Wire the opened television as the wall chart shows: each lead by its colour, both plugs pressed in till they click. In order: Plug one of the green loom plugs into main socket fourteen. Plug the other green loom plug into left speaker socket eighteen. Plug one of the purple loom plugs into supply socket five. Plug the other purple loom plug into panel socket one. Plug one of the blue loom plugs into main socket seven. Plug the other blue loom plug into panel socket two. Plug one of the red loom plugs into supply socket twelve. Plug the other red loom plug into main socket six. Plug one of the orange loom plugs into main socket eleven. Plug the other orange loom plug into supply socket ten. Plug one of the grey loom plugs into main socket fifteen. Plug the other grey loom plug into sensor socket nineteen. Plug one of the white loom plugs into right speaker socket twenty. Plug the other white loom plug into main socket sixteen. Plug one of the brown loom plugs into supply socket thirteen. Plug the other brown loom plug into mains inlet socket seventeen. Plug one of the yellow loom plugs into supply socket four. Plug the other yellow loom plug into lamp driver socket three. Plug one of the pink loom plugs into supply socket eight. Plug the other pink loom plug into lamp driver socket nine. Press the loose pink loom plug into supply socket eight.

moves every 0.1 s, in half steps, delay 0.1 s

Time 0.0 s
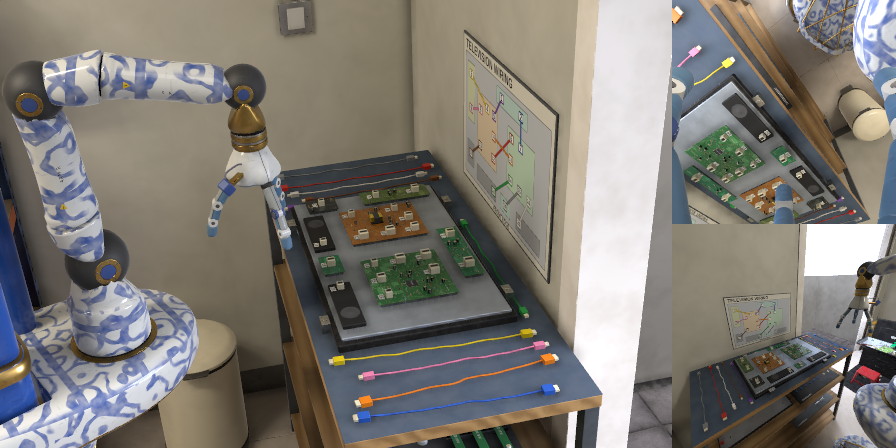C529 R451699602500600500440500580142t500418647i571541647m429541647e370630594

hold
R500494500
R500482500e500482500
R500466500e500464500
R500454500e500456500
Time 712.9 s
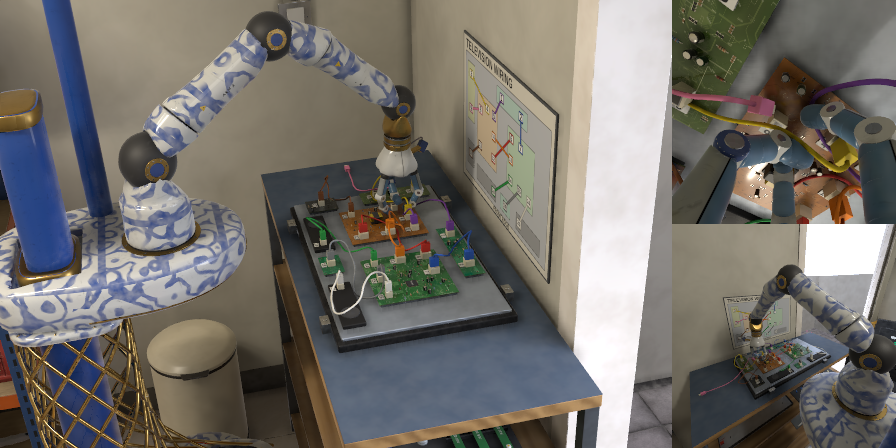C529 R514755717494600506528507404029t500519618i520512646m478512647e455645693

Rt500506488
Rt500502493
hold
hold
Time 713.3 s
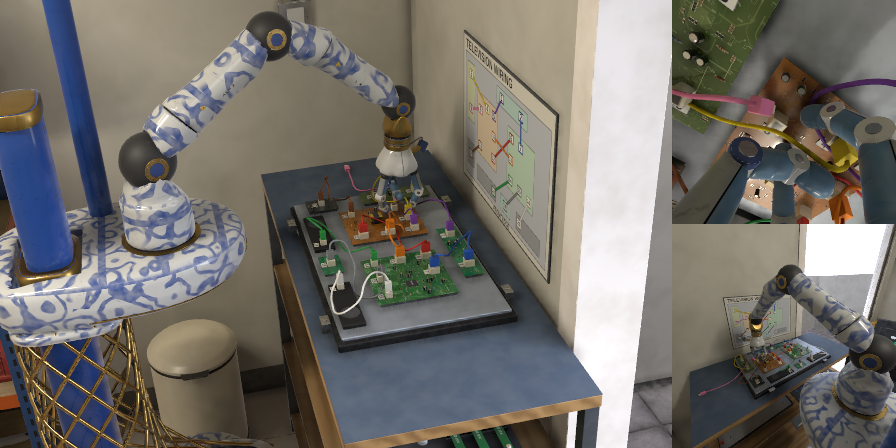C529 R514755717494600506528507404035t500528603i520512646m478512647e455645693

hold
hold
R497500500
R497494500
R500484500
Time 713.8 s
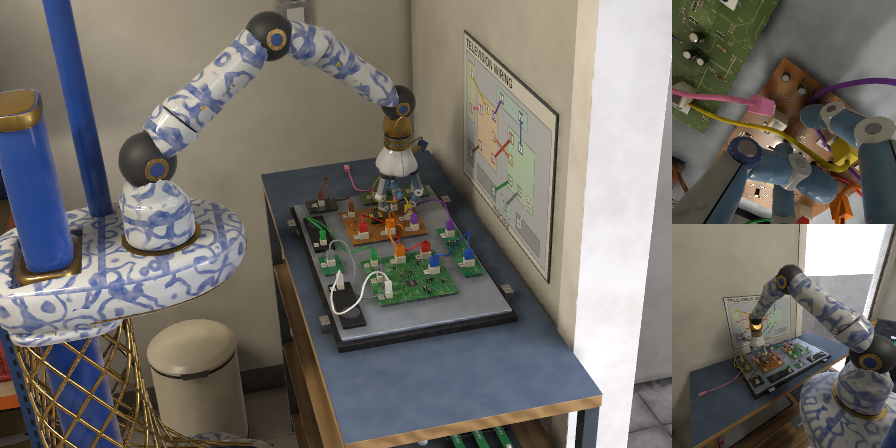C529 R514755718494600506528507404036t500528602i521512646m478512647e455645692

R501474501500498503500
R502466504500494506500
R506464508499492510500
R508472512499488516500
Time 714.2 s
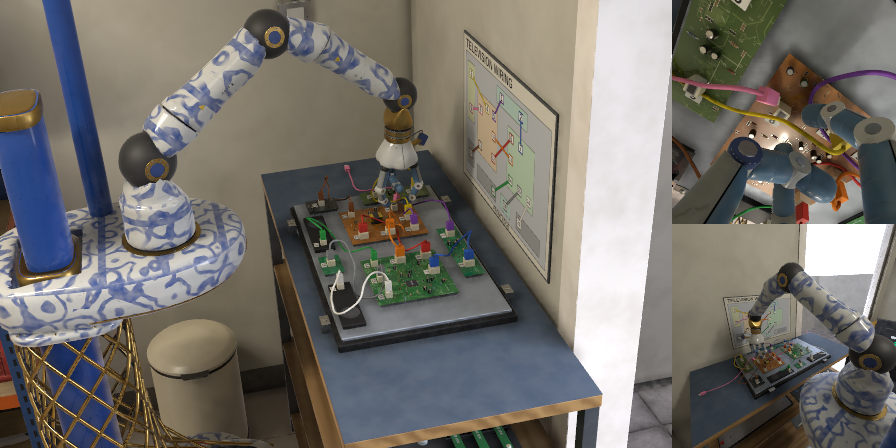C529 R514750718492599506530508405036t500528603i521512647m478512647e454644692

R509480517500482521500
R512490522501480525500
R514498523500478527500
R511504521500480524500
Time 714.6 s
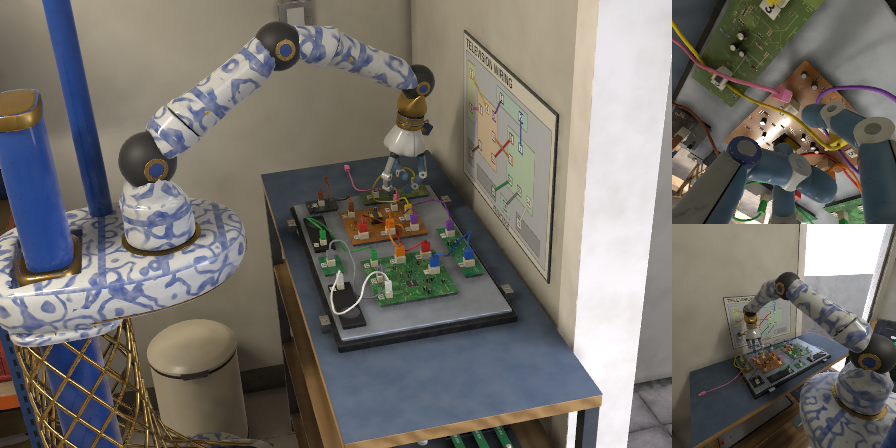C529 R516745722474597503541514410036t500528602i521512647m478512647e463657693

R506508517499486518500
R503508511500490511500
R502506507500494508500
hold
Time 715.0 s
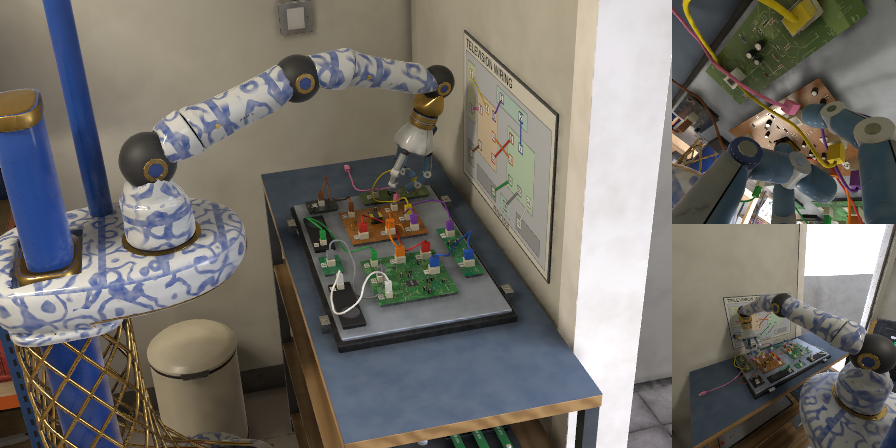C529 R517746725463593499548518414036t500528602i521512647m478512647e467669694

hold
R500500500
hold
hold
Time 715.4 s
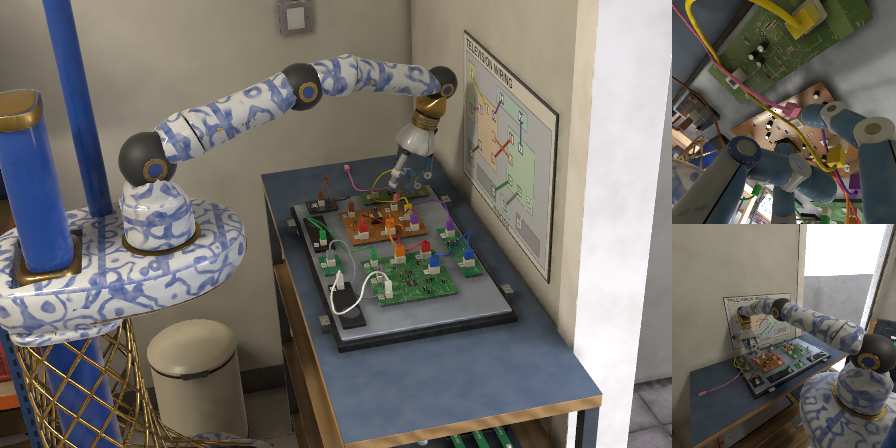C529 R517746725462592499549519415036t500528603i521512647m478512647e468673694

R499502499
R497506500
R494512500500498500500
R492518500
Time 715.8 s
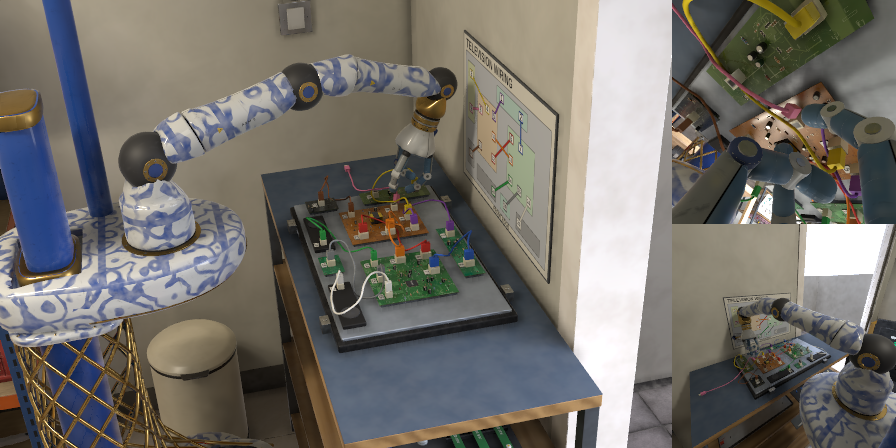C529 R517747725461592499549519415036t500528602i521512647m478512647e468673694

R492518500
R493518499499500499500
R493514499
R497508500
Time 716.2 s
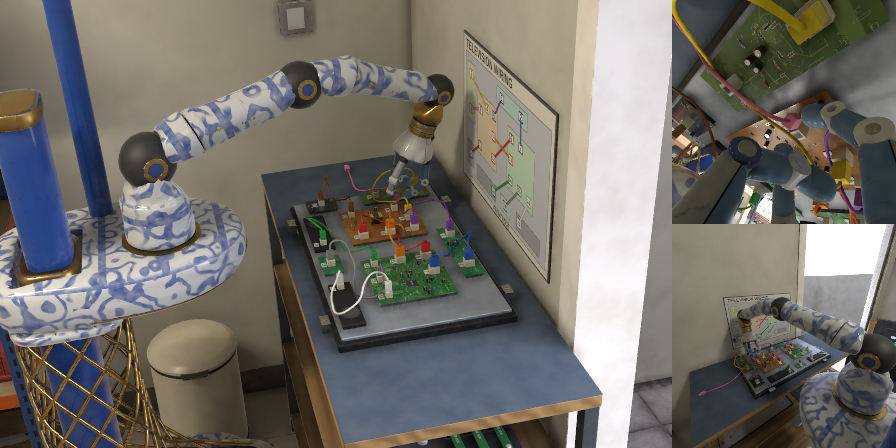C529 R515751725462592498549519415036t500528603i521512647m478512647e467672695

R499504501
hold
hold
hold
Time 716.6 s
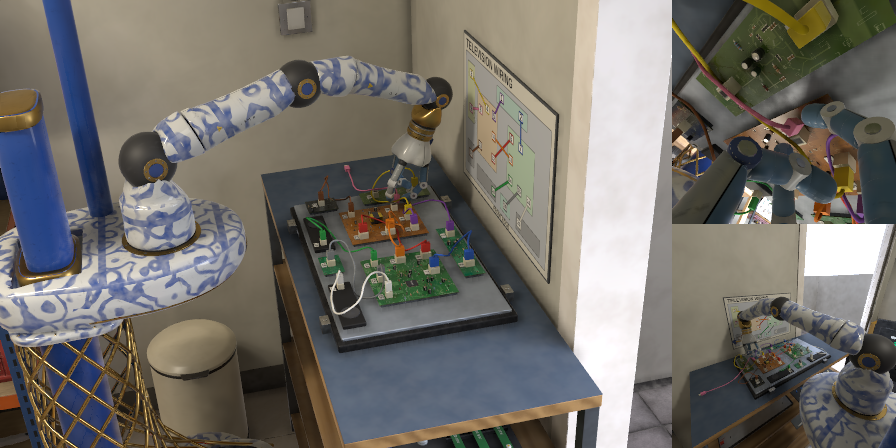C529 R515752726462592498549519415036t500528602i521512647m478512647e467672695

hold
hold
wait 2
Ri492495501m508496501
hold
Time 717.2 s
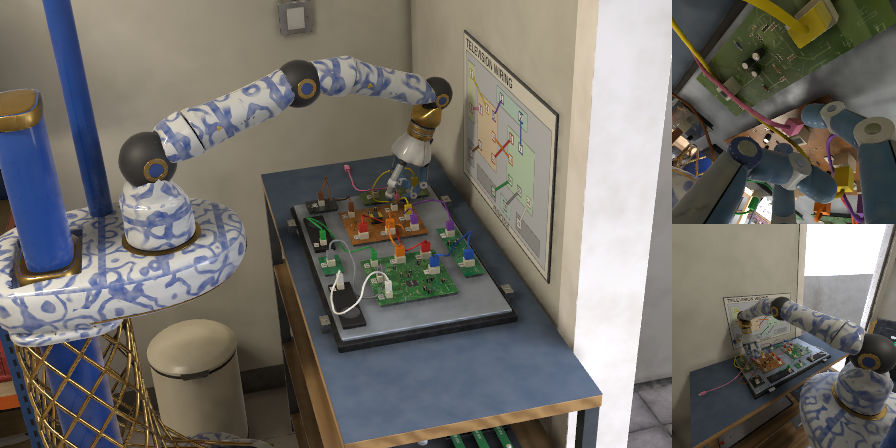C529 R515752726462592498549519415036t500528602i521512647m478512647e467671695

Ri491495501m509496501
Ri489494498m511494498
Ri491495497m510494497
Ri490494496m511494496
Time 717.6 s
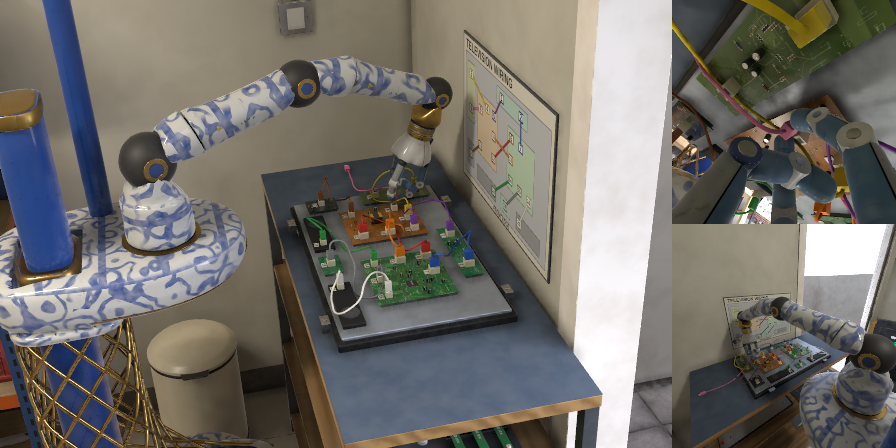C529 R515752726462592498549519415022t500528603i512506648m487507648e467671695

Ri487494494m514494494
Rm513496495
Ri487498495
Rt500500499
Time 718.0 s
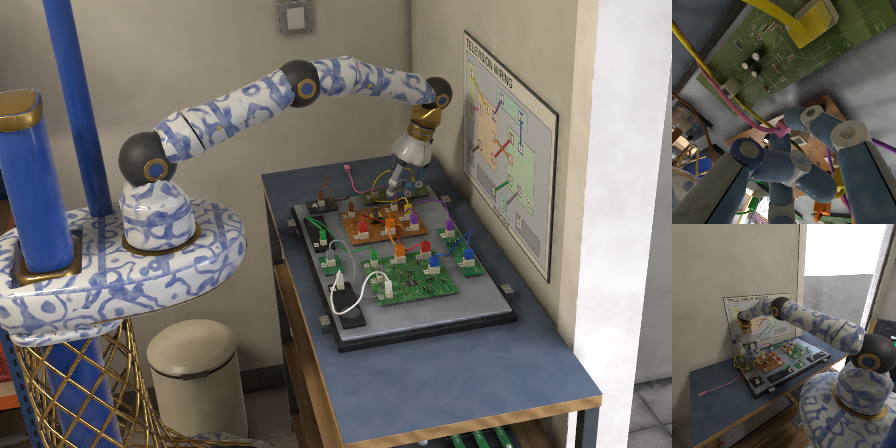C529 R515752726462592498549519415019t500528603i512502647m489503648e467671695

hold
hold
R499496501
R499490501
R499484501503502500500
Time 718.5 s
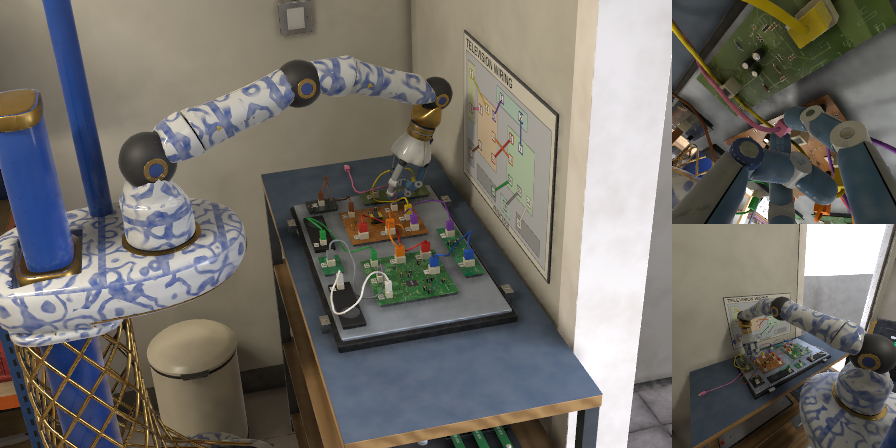C529 R515752726462592498549519415019t500528602i512502648m489503648e467671695

R499478501507506498500
R500476500513512495500
R498476496518516495500
R500476494521518495500
